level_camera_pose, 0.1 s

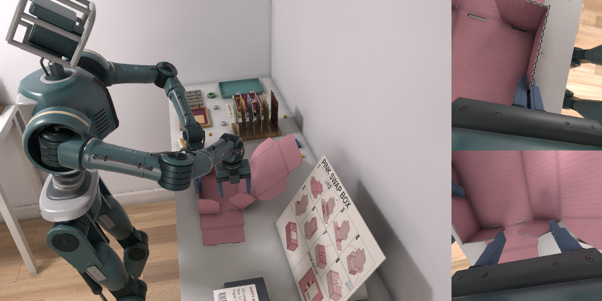R -21 939 1132, 3 100 9, 99 -4 12, 82. L -156 996 1218, 2 93 -38, -100 -1 -10, 3. Base. Camera 1027, -3 56 83, 100 6 0
R495735533503600509599496512082 L461749554502593462400499490003 B500500500

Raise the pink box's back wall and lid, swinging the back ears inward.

R488736532500600509599499512079 L462749555504593462401500488001
